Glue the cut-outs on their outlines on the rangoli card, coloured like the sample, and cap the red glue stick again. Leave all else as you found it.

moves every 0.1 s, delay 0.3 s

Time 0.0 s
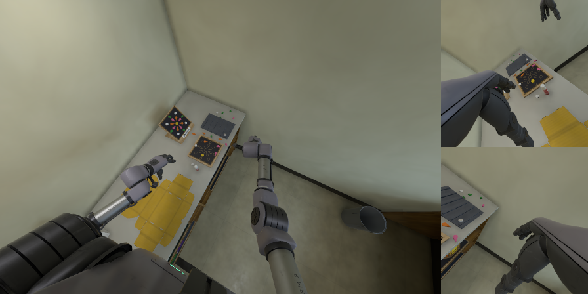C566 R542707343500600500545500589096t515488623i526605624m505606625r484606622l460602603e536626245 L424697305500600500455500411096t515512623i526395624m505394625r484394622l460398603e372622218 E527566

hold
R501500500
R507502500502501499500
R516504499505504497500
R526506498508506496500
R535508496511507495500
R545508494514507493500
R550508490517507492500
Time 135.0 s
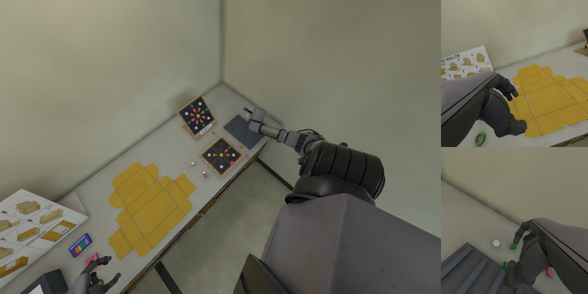C565 R557711407483598508556503583021t516522608i523571609m505544573r489540565l473538559e587631317 L406661207522594526577500436050t515486624i523421625m505421625r489459566l473462559e477641133 E440565

R504504504499496495500
Rt500501500i500501500
hold
hold
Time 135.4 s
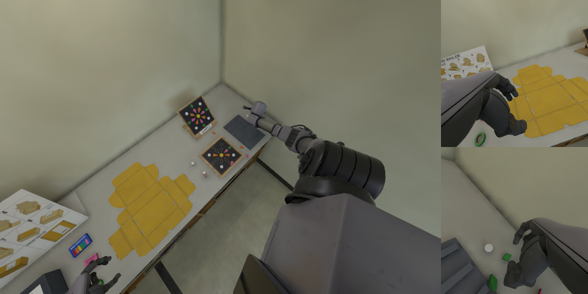C565 R561712412499600500543501590021t515521608i523571610m505544574r489540566l473538560e579631320 L406661207522594526577500436050t515486624i523421625m505421625r489459566l473462559e477641133 E440565

hold
R499506500t500503500i500496500
R499512501500501500500t500505500i500495500
R499514501t500504500
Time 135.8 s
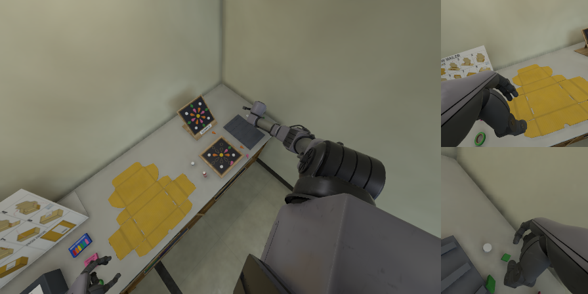C565 R561712413500600500543500590021t516522608i523571610m505544574r489540566l473538560e579632320 L406661207522594526577500436050t515486624i523421625m505421625r489459566l473462559e477641133 E440565

R500512501i500495500
R501509500t500501500i500495500
R500506500t500501500i500495500
Rt500502500i500495500
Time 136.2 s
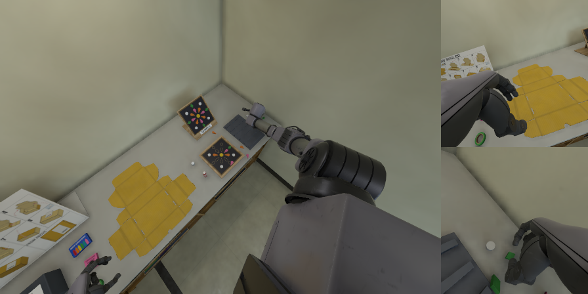C565 R561718413500600500543500590014t516526608i523566610m505544574r489540566l473538560e573633320 L406661207522594526577500436050t515486624i523421625m505421625r489459566l473462559e477641133 E440565

Rt500503500i500495500
Rt500504500i500495500
R501500500t500504500i500495500
Rt500504500i500495500
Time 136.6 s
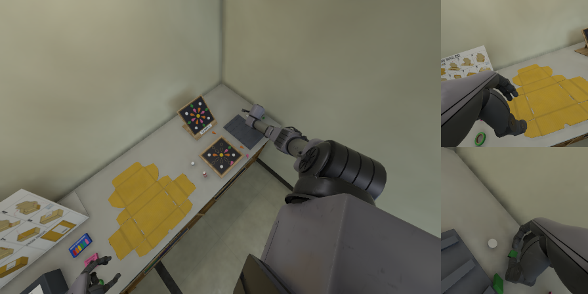C565 R561719413500600500543500590008t516528608i522559610m505544574r489540566l473538560e571634320 L406661207522594526577500436050t515486624i523421625m505421625r489459566l473462559e477641133 E440565

Rt500504500i500495500
Rt500501499i500498499
Rt501504498i500496497m500500498r500500498l500500498
R500500499m500500497r500500497
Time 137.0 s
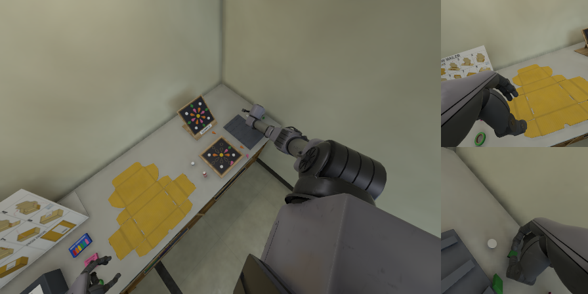C565 R561719413500600500543500590003t516531609i522555611m505544574r489540566l473538560e571634320 L406661207522594526577500436050t515486624i523421625m505421625r489459566l473462559e477641133 E440565

R497492497500499500500t501507498i500494497m500500497l500500497
R494483492500496500500t501507497m500500497r500500497
R485480481500490500500t501508497i499493497m500500497r500500497l500500498
R475482468500483500500t501509496i499492495m500500497l500500498
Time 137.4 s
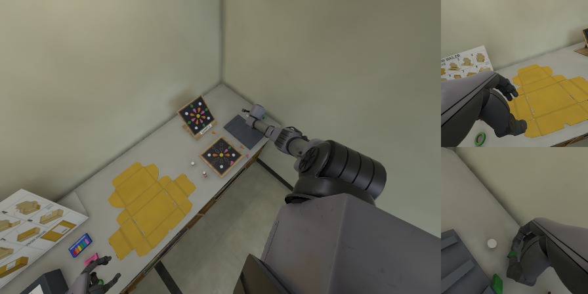C565 R561718412500600500543500590003t515531609i522555610m505544572r489540563l473538558e573634319 L406661207522594526577500436050t515486624i523421625m505421625r489459566l473462559e477641133 E440565

R467486457500478500500m500500497r500500497l500500498
R464489453499476500500
R464491454499476501500m500500497r500501497l500501498
R463491454499476501500
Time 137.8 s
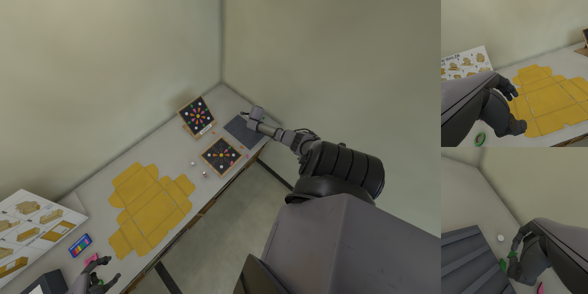C565 R551710400501600501522499598003t515531609i522555610m505544568r489540560l473538555e590631313 L406661207522594526577499436050t515486624i523421625m505421625r489459566l473462559e477641133 E440565

R463492453499475500500m500500497r500501498l500501498
R462492453499475500500
R462491453500475501500
R462491453500475501500m500501499r500501499l500501499
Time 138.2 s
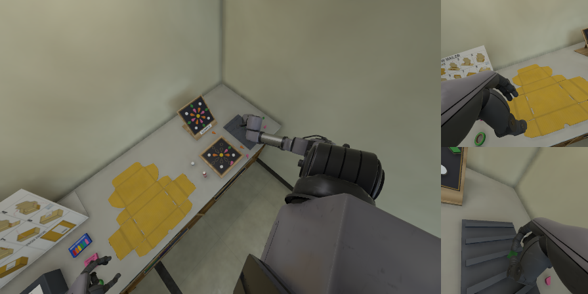C565 R536706381501600501488500599003t515531609i522555610m505544565r488541557l473539553e598631305 L406661207522594526577499436050t515486624i523421625m505421625r489459566l473462559e477641133 E440565

R464493454499475500500
R462493454499475500500
R462494455499476501500
R462494453499475501500
